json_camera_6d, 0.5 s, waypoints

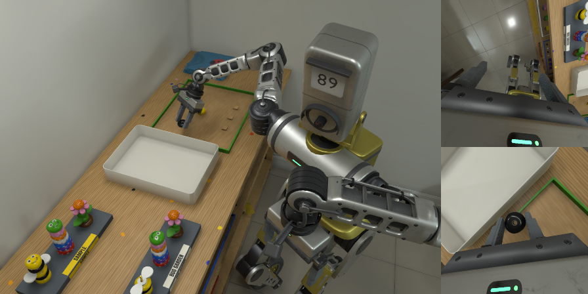R -157 -102 1523, -40 84 38, -60 -55 58, 43. L 138 220 743, 0 73 69, -61 -55 58, 110. Base. Camera 1069, 1 -73 -69
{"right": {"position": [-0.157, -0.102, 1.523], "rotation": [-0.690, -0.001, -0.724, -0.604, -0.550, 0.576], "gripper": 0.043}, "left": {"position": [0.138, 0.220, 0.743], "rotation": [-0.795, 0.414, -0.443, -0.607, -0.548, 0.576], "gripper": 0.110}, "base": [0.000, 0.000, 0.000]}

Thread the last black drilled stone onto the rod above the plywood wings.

{"right": {"position": [-0.230, -0.051, 1.433], "rotation": [-0.741, -0.057, -0.669, -0.516, -0.590, 0.621], "gripper": 0.035}, "left": {"position": [0.138, 0.219, 0.743], "rotation": [-0.795, 0.414, -0.443, -0.606, -0.549, 0.576], "gripper": 0.110}, "base": [0.000, 0.000, 0.000]}
